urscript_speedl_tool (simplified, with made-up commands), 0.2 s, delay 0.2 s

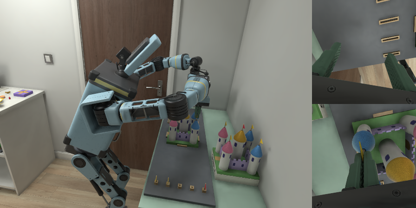R 266 497 1002, 0 100 -2, -99 0 13, 2. L 297 456 1354, 0 100 0, -56 0 -83, 74. Base. Camera 1570, 2 40 92, 100 -5 0

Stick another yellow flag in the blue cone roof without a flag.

right: speedl(in_tool([0.000, 0.000, 0.000, 0.00, 0.00, 0.00]), a=5)
right: rq_move(210)
left: speedl(in_tool([0.000, 0.000, 0.000, 0.00, 0.00, 0.00]), a=5)
left: rq_move(83)
set_base([0.000, 0.000, 0.00])
